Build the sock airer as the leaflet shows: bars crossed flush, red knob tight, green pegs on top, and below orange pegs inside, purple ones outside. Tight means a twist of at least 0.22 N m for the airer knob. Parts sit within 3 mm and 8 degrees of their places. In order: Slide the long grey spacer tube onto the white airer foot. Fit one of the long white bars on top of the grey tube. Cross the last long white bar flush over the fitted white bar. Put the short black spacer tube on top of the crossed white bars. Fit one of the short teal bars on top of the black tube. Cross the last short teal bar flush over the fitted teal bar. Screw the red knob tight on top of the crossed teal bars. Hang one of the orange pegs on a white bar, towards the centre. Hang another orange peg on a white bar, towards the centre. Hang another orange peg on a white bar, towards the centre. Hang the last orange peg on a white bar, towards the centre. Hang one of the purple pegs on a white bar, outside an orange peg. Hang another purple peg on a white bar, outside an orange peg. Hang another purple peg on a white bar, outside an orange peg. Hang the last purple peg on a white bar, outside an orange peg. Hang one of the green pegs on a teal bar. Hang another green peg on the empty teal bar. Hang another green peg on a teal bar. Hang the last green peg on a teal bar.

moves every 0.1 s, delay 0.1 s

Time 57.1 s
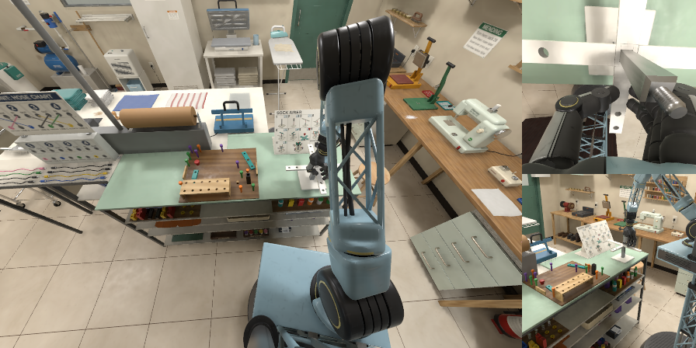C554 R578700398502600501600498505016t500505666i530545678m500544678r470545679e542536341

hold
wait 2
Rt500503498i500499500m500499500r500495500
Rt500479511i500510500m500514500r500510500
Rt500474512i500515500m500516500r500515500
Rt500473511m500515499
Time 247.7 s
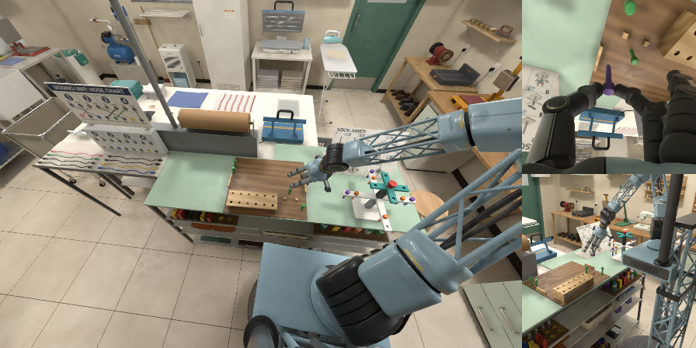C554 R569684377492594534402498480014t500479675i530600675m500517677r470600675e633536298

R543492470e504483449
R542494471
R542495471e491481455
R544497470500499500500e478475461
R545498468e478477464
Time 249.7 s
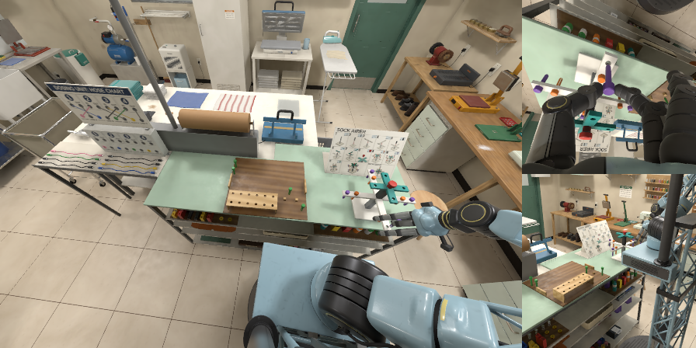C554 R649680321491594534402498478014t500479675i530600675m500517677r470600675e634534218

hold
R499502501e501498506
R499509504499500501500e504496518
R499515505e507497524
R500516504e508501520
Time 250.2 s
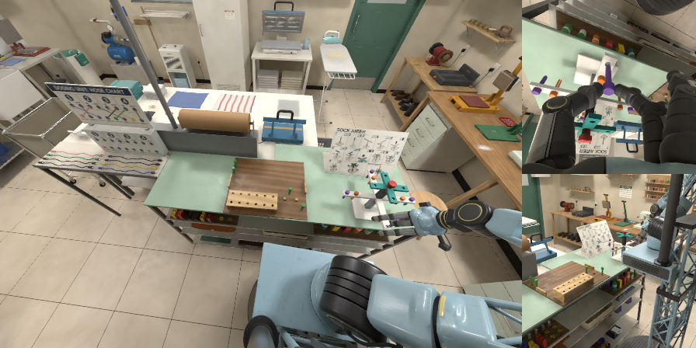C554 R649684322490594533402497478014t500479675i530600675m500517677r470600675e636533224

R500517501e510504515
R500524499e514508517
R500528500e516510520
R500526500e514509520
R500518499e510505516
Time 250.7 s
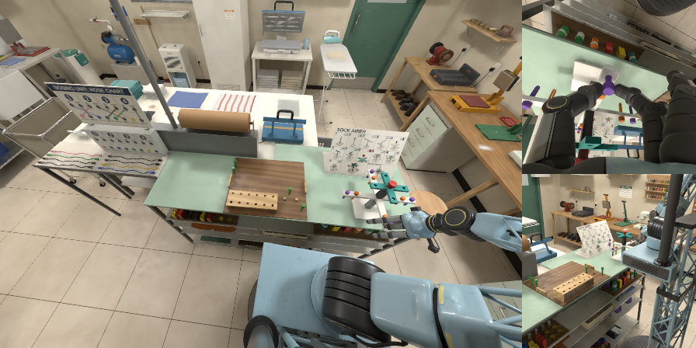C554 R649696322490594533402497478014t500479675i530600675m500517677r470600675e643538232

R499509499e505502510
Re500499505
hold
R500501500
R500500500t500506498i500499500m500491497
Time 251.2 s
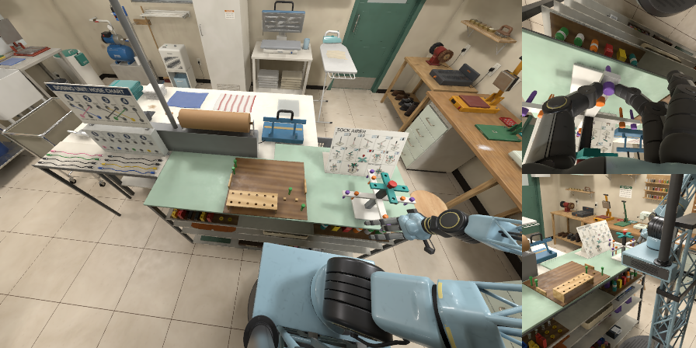C554 R649698322490594533402498478014t500479675i530600675m500517677r470600675e644538235

R500499500t500501500i500499500m500498500
R500498500t500499500i500501500m500501500
Ri500501500
Rt500499500m500500499
Rt500499500m500500499
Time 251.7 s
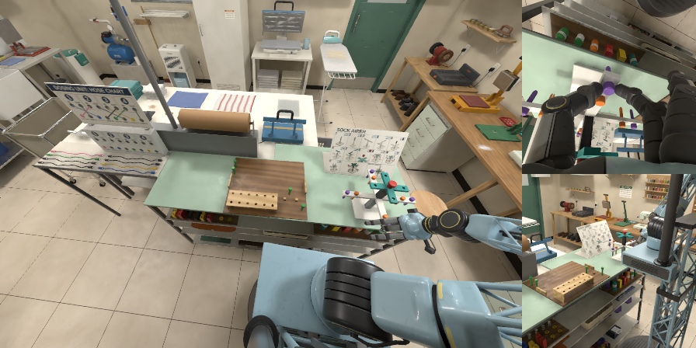C554 R649698322490594533402498478018t500478676i530600675m500519678r470600675e644538234

R499496500t500496500m500504500
R499488500t500491500i500511493m500509500r500511493
R500481500t500489500i500518488m500511501r500518488
R500478500t500492500i500518487r500519487
R500481500t500496500i500514490m500504500r500514489
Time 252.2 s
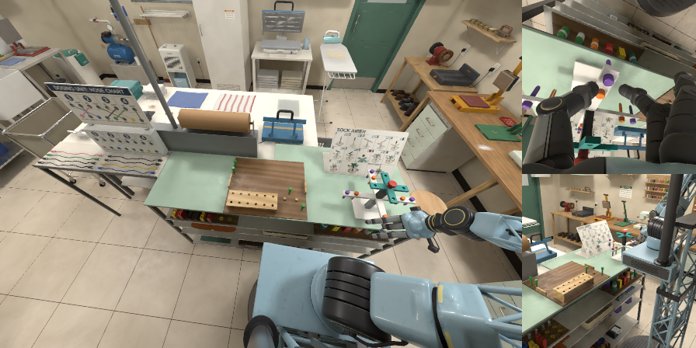C554 R649691322491594533402498479038t500468676i530615665m500529678r470615665e640535230

R500490500i500509493r500509493
Ri500506495
Rr500503497
R500500500
hold
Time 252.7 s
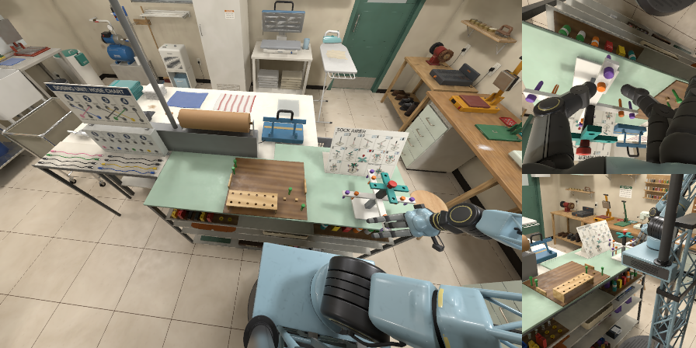C554 R649688322490594533402498478040t500467676i530624658m500531678r470623658e638534228

Rr500501499
R500501500e503499502
Re504497504
Re505495506
Re506494507
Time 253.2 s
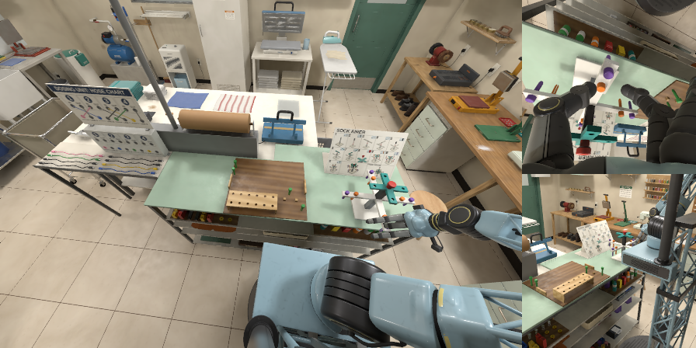C554 R649690322490594533402497478040t500467676i530624657m500531678r470625657e640535229

Re507493508
Re508492510
Re508491512
Re509490514
Re510489516
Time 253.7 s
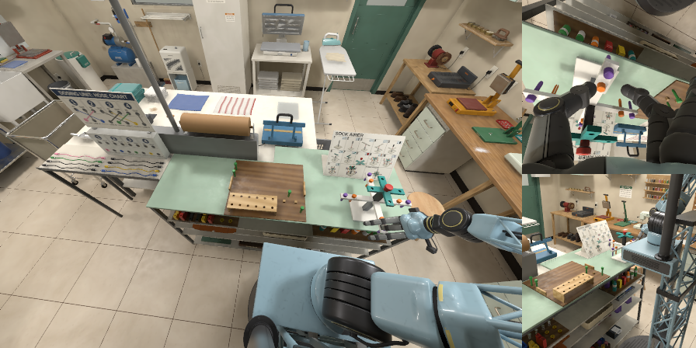C554 R649697322490594533402497478040t500467676i530624657m500531678r470625657e644538234

R500501500e510488517
Re510488519
Re510487520
Re510486521
Re510487522
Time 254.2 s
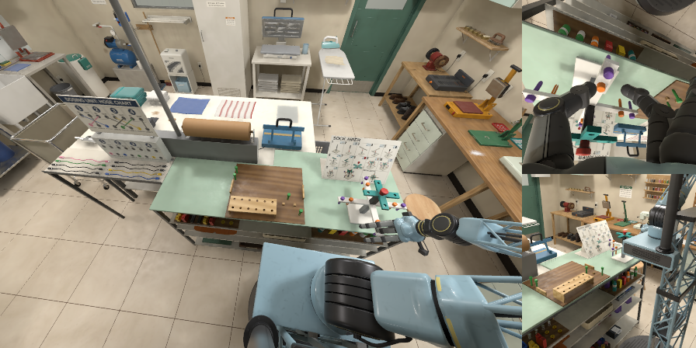C554 R649708323490594533402497478040t500467676i530624657m500531678r470625657e650543243

Re509487523
Re509487524
Re509488525
Re509488526
Re508488526
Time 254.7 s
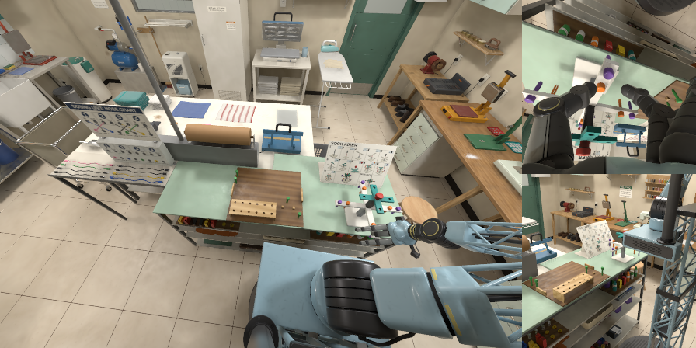C554 R649719322490594533402497478040t500467676i530624657m500531678r470625657e655548254

Re511487533
Re504493517
Re506492521
Re508490527
Re508493527
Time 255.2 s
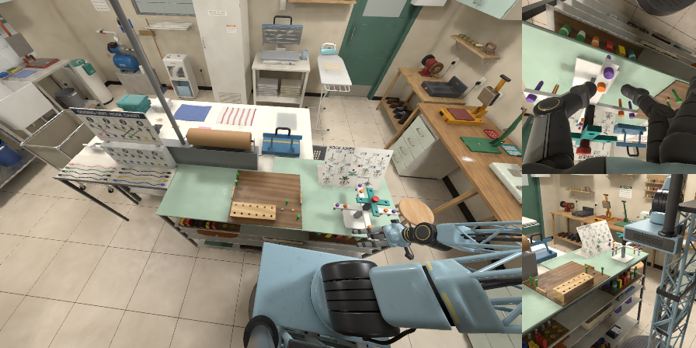C554 R649728322490594533402497478040t500467676i530624657m500531678r470625657e659554263

Re507492524
Re507493523
Re506494522
Re506495520
Re506495519
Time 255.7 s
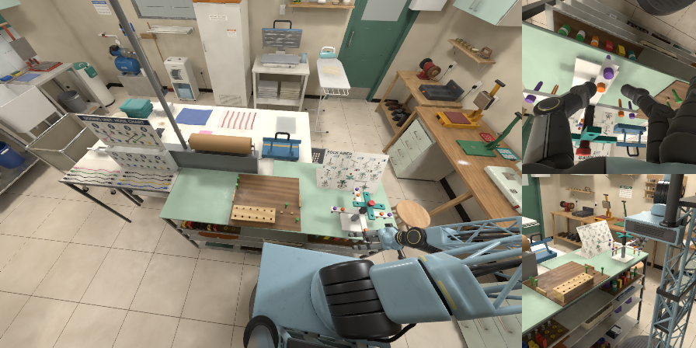C554 R649739322490594533402497478040t500467676i530624657m500531678r470625657e663562273

Re505496516
Re504496513
R499499500e503497510
Re502497509
Re502498507
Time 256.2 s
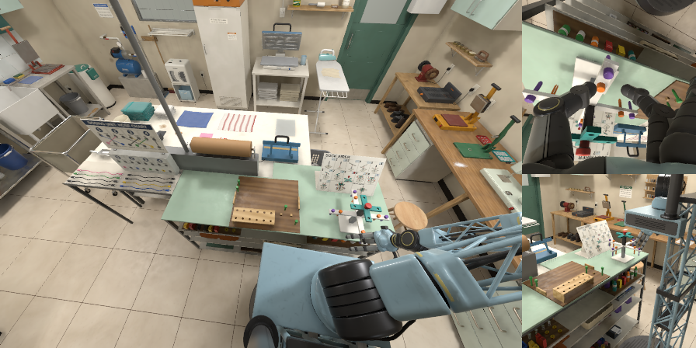C554 R649747322490594533402497478040t500467676i530624657m500531678r470625657e665568279

hold
hold
hold
hold
hold
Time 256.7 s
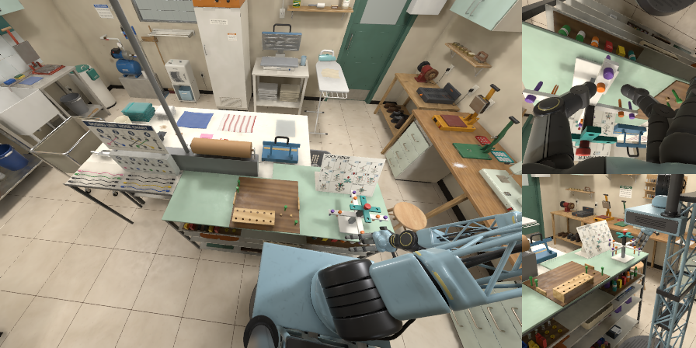C554 R649748322490594533402498478040t500467676i530624657m500531678r470625657e666569280

R490500506499501500500t500499500m500501500
R479501511499503500500t500496500m500505500e490498538
R468503517498504500500t500494500m500506500e485500550
R462504520497504500500e480502557
R460504521497505500500e474503562
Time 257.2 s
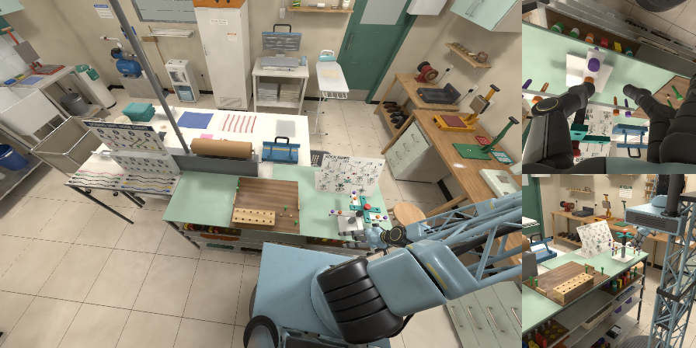C554 R638750328492595532401497483050t500462676i530624657m500536678r470625657e660570298

R458504522497505500500
R455505523498505500500
R453505524497506500500
R452504525497506501500e461506555
R449505527497506501500e459507552
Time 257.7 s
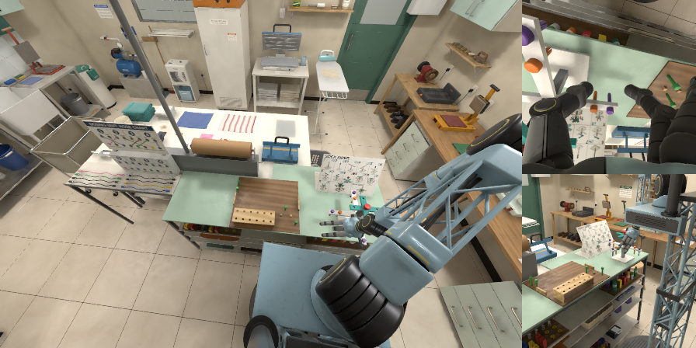C554 R614752341494596528400495494052t500461676i530624657m500537678r470625657e642573329

R447505528497506500500e454507551
R446505528497506500500e448507550
R444505529497506500500e444505546
R443506529497506501500
R443506530497507501500
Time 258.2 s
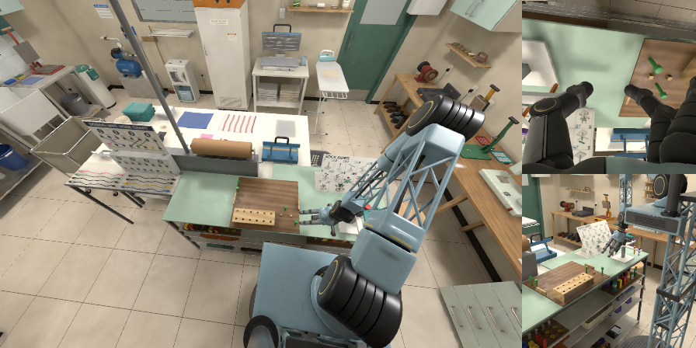C554 R586755355496597524400495506052t500461676i530624657m500537678r470625657e616576353

R444506530497507500500
R443506530497507500500e433502530
R442505530497506501500e436501523
R444505529497506501500e436500518
R446505529497506500500e434500514
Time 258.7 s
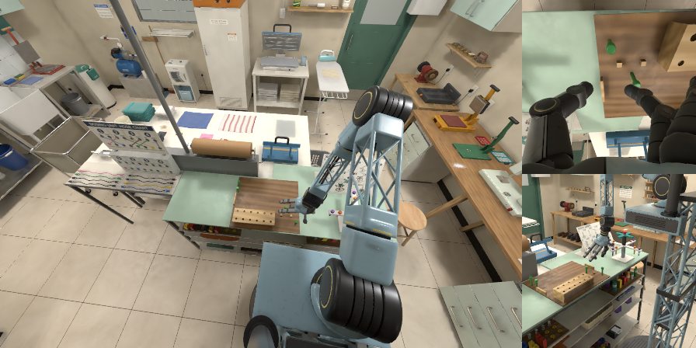C554 R557758371498598519402494519052t500461676i530624657m500537678r470625657e582578368

R447505528497506500500
R448505527497506501500
R452505526497506501500
R456504524498505500500
R459504522498505500500
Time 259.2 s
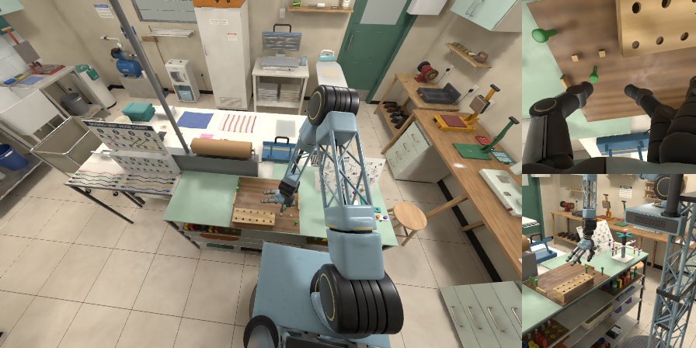C554 R531761385499599514405495530052t500461676i530624657m500537678r470625657e547578370

R461504520498505500500
R463504520498505500500
R464504519498504500500
R464504519499504500500
R462504520499504501500
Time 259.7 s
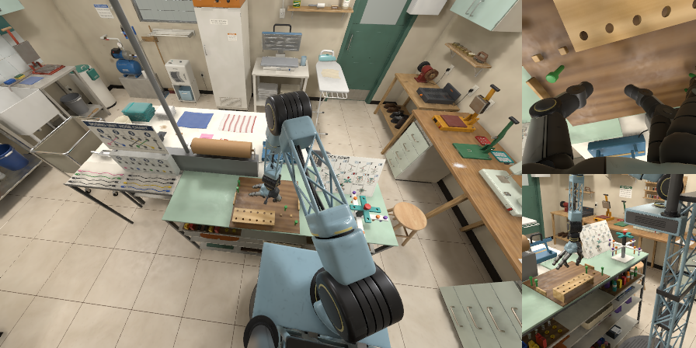C554 R511763395499599510408496538052t500461676i530624657m500537678r470625657e515582364

R460503522498505501500e446515482
R457504524498505500500e450518482
R450506526498506500500e450525481
R445507529497507500500e450531479
R441506531497507500500e452534477
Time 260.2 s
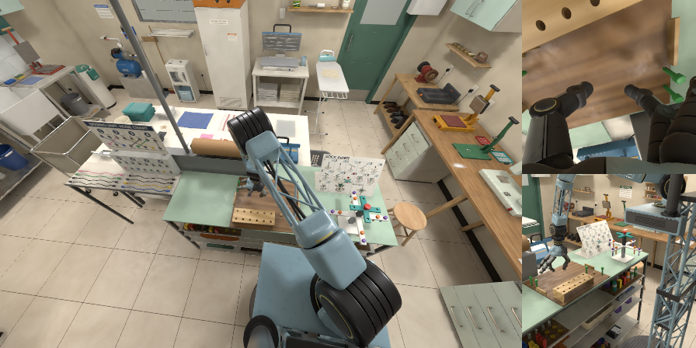C554 R486766408499600505412497548052t500461676i530624657m500537678r470625657e487593354

R442506531498507500500e461537481
R446506529498506501500e471538486
R454505526498506501500
R466504520499504501500
R477502513500503501500
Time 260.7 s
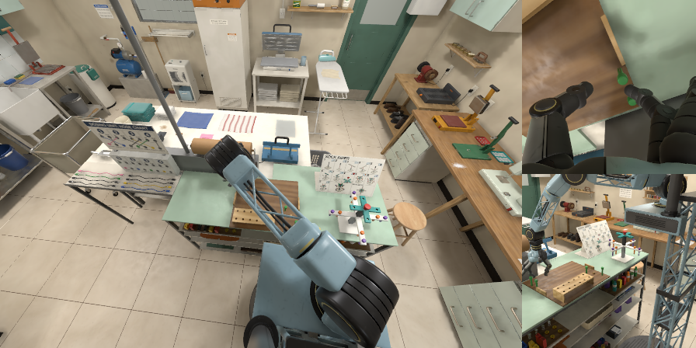C554 R460769421500600500418500557052t500461676i530624657m500537678r470625657e473612347

R490501506
hold
R501500500
hold
R500502500t500503500m500498500
